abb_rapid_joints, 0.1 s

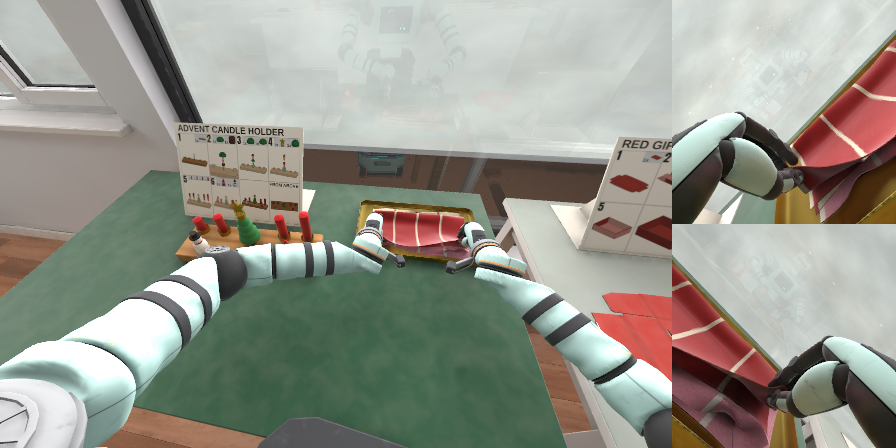R joints 44 36 -42 82 5 -47 76, 668 -178 52, 50 4 -86, 86 7 50, 0, tips 12 34 105, 18 46 106, 3 45 105. L joints 62 26 -70 77 12 -77 114, 649 58 50, 50 4 -87, -86 -7 -50, 6, tips 13 -31 104, 18 -49 105, 3 -49 105. Torso joints 224. Base. Head 15 38. Camera 155 22 588, 66 21 -72, 26 -97 -4
T_ROB_R: MoveAbsJ [44.2,35.7,-42.4,82.2,5.3,-46.7,76.3], vmax, fine, tool0;
T_ROB_R: g_MoveTo 0.0;
T_ROB_R: Set_thumb [12.1,33.8,104.6];
T_ROB_R: Set_index [17.9,45.8,106.0];
T_ROB_R: Set_middle [3.3,45.4,105.1];
T_ROB_L: MoveAbsJ [62.5,25.7,-69.6,77.5,12.1,-77.1,114.0], vmax, fine, tool0;
T_ROB_L: g_MoveTo 5.8;
T_ROB_L: Set_thumb [13.5,-30.7,103.9];
T_ROB_L: Set_index [17.6,-49.0,105.2];
T_ROB_L: Set_middle [3.4,-49.2,105.0];
Set_torso [223.7];
Set_base [0.0,0.0,0.0];
Set_head [15.1,37.9];

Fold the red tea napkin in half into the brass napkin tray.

T_ROB_R: MoveAbsJ [42.4,37.1,-41.6,86.7,6.6,-49.4,76.4], vmax, fine, tool0;
T_ROB_R: g_MoveTo 8.9;
T_ROB_R: Set_thumb [13.1,27.7,104.5];
T_ROB_R: Set_index [17.7,51.3,105.0];
T_ROB_R: Set_middle [3.3,50.6,105.0];
T_ROB_L: MoveAbsJ [61.9,26.9,-69.5,81.8,13.5,-80.9,114.7], vmax, fine, tool0;
T_ROB_L: g_MoveTo 15.7;
T_ROB_L: Set_thumb [12.1,-23.9,104.5];
T_ROB_L: Set_index [17.6,-54.6,105.1];
T_ROB_L: Set_middle [3.4,-53.7,105.4];
Set_base [0.1,0.0,0.0];
Set_head [15.2,37.9];
